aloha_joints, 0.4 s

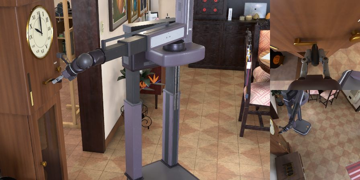R joints 71 136 154 -53 -68 75, 188 -844 1326, -58 -59 -56, -71 70 -1, 21. Torso joints 937. Camera 1808 -1372 1935, -79 48 -37, 53 85 -1
[1.239, 0.136, 0.154, -0.918, -1.192, 1.309, 0.30, 0.937]

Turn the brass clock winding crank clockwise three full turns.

[1.273, 0.152, 0.170, -0.601, -1.277, 1.172, 0.25, 0.936]
